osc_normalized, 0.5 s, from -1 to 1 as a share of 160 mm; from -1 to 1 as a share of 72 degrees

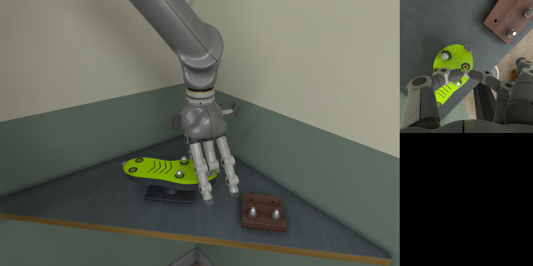R 558 122 107, 0 0 -100, -18 -98 0, 12, tips 0 -21 157, 30 111 167, 0 15 160, -30 111 168. Base. Camera 293 -289 461, 48 75 -47, 84 -54 -1

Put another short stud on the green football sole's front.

[0.000, 0.009, -0.038, 0.000, 0.000, 0.000, 1.00, 0.000, 0.000, 0.000, 0.000, 0.000, 0.000, 0.000, 0.000, 0.000, 0.000, 0.000, 0.000, 0.000, 0.000, 0.000]
